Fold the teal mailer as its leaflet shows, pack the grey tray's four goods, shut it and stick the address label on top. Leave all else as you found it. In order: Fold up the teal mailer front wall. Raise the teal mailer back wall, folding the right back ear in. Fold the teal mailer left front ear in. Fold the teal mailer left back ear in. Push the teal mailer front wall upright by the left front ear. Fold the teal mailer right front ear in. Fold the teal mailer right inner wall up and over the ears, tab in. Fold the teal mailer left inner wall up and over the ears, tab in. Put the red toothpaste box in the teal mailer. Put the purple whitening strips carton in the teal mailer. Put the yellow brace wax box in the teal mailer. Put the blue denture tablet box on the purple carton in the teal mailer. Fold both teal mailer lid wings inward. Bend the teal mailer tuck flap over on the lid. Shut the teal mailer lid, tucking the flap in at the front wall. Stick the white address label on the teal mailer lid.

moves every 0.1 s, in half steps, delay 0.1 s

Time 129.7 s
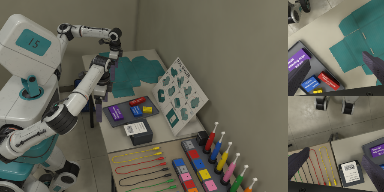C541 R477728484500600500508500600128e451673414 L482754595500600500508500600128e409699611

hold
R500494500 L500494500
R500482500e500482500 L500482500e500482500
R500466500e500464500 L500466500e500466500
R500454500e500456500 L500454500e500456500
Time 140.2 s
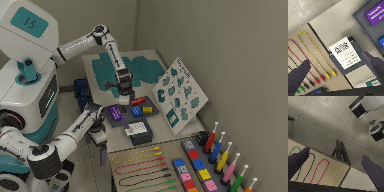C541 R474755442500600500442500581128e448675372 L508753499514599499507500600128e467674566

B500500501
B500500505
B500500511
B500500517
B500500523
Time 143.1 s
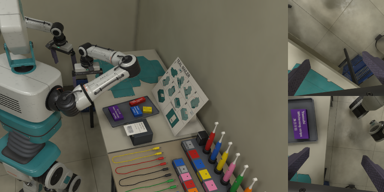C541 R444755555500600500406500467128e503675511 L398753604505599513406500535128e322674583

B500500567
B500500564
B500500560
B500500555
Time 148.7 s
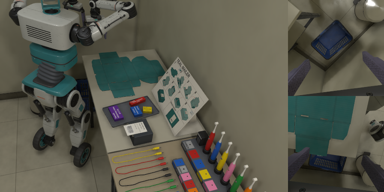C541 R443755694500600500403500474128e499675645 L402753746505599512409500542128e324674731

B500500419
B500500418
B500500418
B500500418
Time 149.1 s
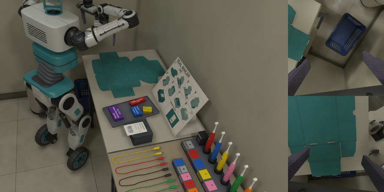C541 R459755675500600500400500499128e501675614 L432753736508599511423500563128e353674741

B500500419
B500500420
B500500423
B500500426
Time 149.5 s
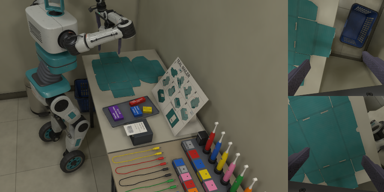C541 R469755653500600500403500524128e495675584 L458753719511599508441500580128e383674743

B500500430
B500500435
B500500440
B500500445
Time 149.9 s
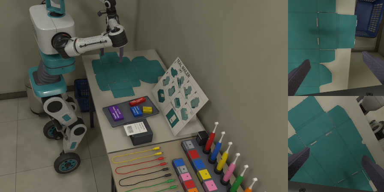C541 R473755634500600500410500543128e485675560 L476753701512599506458500591128e407674740

B500500450
R499500503 B500500457
B500500464
B500500471
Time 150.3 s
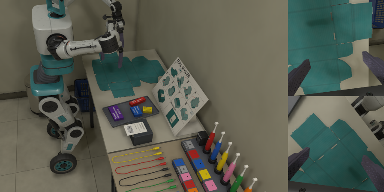C541 R474755621500600500416500555128e475675547 L485753687513599504471500596128e422674734

L499500503 B500500478
B500500486
B500500493
hold
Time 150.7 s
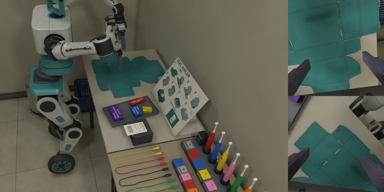C541 R474755616500600500419500559128e472675542 L488753682513599504475500597128e428674732

hold
R490516511500486500500 L490542495500498500500
R482534521499472498495 L479584489500496500495
R478542525499466498500 L475602490500494500500
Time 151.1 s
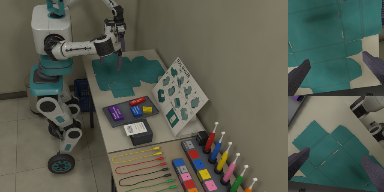C541 R472759618501600500413501550128e473677545 L486762681513599504474500597128e429677733

R478540525501466497492 L475598490500494500492e517534497
R478538525501466497500 L474598488500494500500e519534493
R478538525501466497500 L475598487499494498500e519538493
R478540525501466497500 L483596492
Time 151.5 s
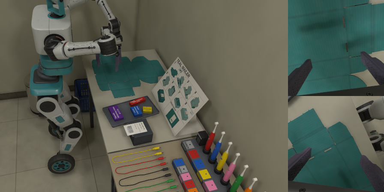C541 R467768624503600500403503525120e476680553 L481784678513599505469500595120e433686731

R478540525501466497495 L490588495
R480538524499466498500 L496564498
R480538524499466498500 L500540500
R478538525501468497500e507514538 L500530500
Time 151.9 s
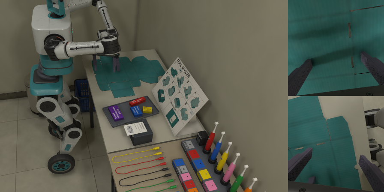C541 R462776630504600500400504499115e479685561 L479797678514599504469500595120e436693730

R480540524502468499495e504514537 L500538500
R487534520500466500500 L500540500
R495532515499470498500 L500540500499500503500
R502552515500482500500
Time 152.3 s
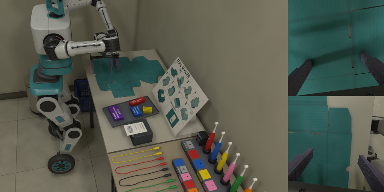C541 R458784634506600501403506475110e480688568 L479797678514599504469500595120e436694730

R505572516
R505552508
R505518504
R504502502 L500540500
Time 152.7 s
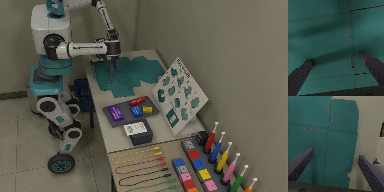C541 R459794636506600501404506472110e481695572 L479797678513599504469500595120e436694730

hold
hold
R503500501500500500500
R506510501
R507524503
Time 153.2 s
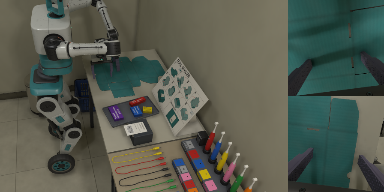C541 R458794636506600502404506472110e481695572 L479797678513599504469500595120e436694730

R515526505 L497542499500504500500
R532514510 L489542497500508500500
R535498511 L485540495500510500500
R531484509
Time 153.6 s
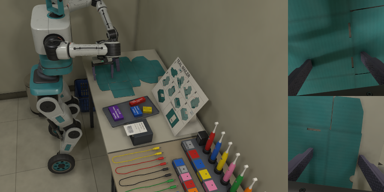C541 R461798637504600501404504472112e481698572 L479797678515599505469500595120e436694730

R534470509 L485542495
R535464511e497468495
R540464511503510493500
R544464506503522493500
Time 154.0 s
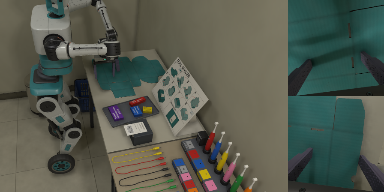C541 R465791638505600501404505472110e481693571 L479797677516599505470500595120e436694730

R531468497502530499500
R534468498500534500500
R537476496500534500500 L487542498
R539486495500534500500 L490542499499506506500
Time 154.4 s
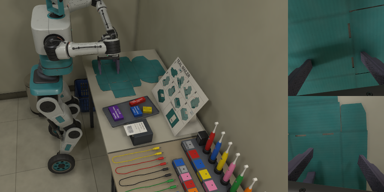C541 R472784637506600500400506495110e480690567 L479797677516599505470500595120e436694730

R541494494500536500500 L491542501499504506500
R540504492500536500500 L494542501
R539514490500534500500 L496542500499502503500e507514493
R538522488498534501500 L498542501499500503500
